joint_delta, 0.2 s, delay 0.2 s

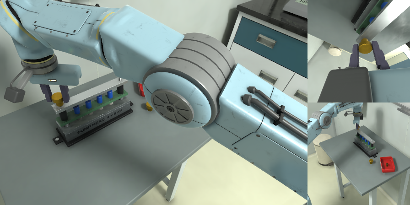R joints -23 68 -11 31 -19 98 27, 733 246 153, 0 0 -100, -64 -77 0, 28. Torso joints 528. Camera 297 335 527, 50 -52 -69, -65 -75 8

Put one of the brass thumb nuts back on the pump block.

R490503420503572502964473
